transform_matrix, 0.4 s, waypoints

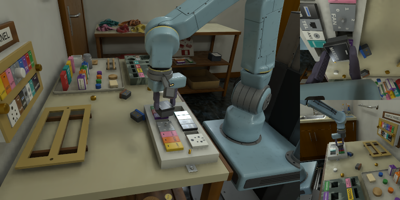R 448 97 86, 1 0 -100, 97 24 1, 43. Camera 576 600 388, -17 -86 -48, -98 19 2
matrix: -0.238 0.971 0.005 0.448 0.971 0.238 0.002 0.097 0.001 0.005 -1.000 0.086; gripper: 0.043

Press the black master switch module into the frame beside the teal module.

matrix: -0.023 1.000 0.002 0.393 1.000 0.023 -0.005 0.051 -0.005 0.001 -1.000 0.081; gripper: 0.034
